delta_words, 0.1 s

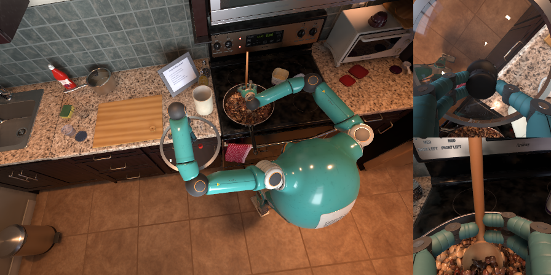R 171 1012 837, -1 45 89, 100 -1 2, 4, tips 0 -13 129, 12 9 131, -12 9 130. L -166 881 431, 1 100 0, -69 1 73, 33, tips 0 26 145, 12 -24 146, -12 -24 146. Base. Camera 1124, -7 90 43, 100 8 0

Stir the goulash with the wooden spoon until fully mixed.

R right 39 up 17 away 35 tipaway 0 close 4t500517487i500486491m500485490 L right 1 up 3 tipaway 0 close 15t500470488i500524491m500524490 B500500500
